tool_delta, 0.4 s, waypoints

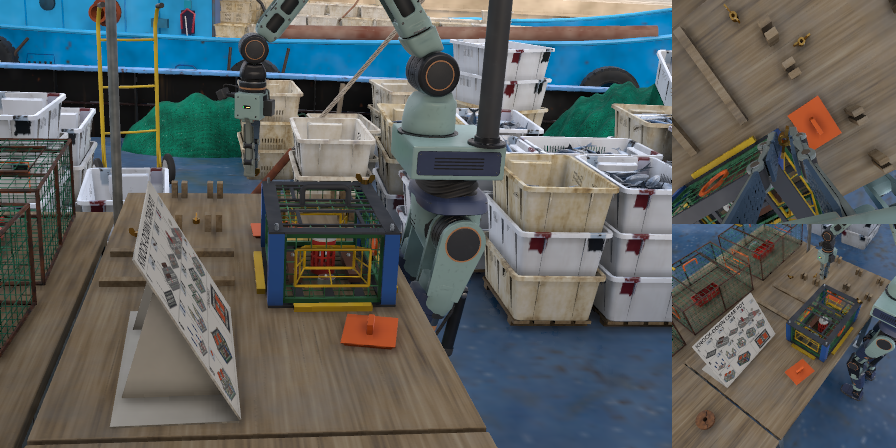R -182 494 1963, -1 100 1, 18 0 98, 17. Base. Camera 681, 1 31 95, 100 -4 0

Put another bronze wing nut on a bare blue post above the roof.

R452466472500499482484 B500500500
